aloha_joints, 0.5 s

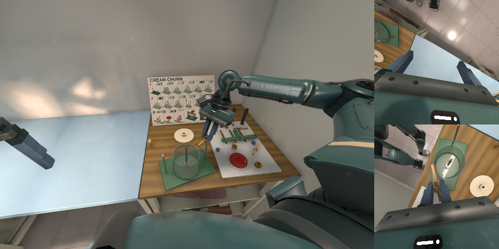R joints 91 70 -89 115 -69 82 -68, 374 -242 1063, -13 35 -93, 93 37 0, 16. L joints 113 57 -83 122 -65 105 -110, 338 214 1201, 0 0 -100, 0 100 0, 110. Torso joints 474. Base. Camera 106 -35 1410, 69 -31 -66, -42 -91 0
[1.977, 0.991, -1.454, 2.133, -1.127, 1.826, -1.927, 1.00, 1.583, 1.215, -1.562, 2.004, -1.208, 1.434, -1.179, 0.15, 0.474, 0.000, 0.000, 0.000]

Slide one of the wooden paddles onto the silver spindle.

[1.977, 0.991, -1.455, 2.135, -1.128, 1.825, -1.926, 1.00, 1.591, 1.153, -1.585, 2.126, -1.358, 1.243, -0.565, 0.00, 0.474, 0.000, 0.000, 0.000]
